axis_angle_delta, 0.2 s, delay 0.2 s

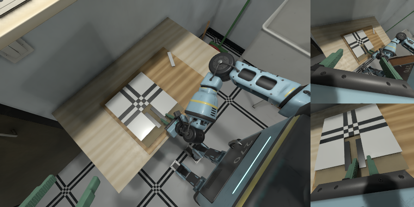R 380 -21 53, 74 -1 -67, -2 -100 0, 28. L 389 314 456, 38 -64 -67, -70 -67 25, 110. Base. Camera 294 136 806, 23 -23 -95, -73 -68 -1

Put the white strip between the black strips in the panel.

right position: 5.0 -8.0 2.3; rotation: -0.02 -0.06 -1.00 8.4; gripper: 3.6
left position: 0.0 0.0 0.0
base: 0.0 0.0 0.0
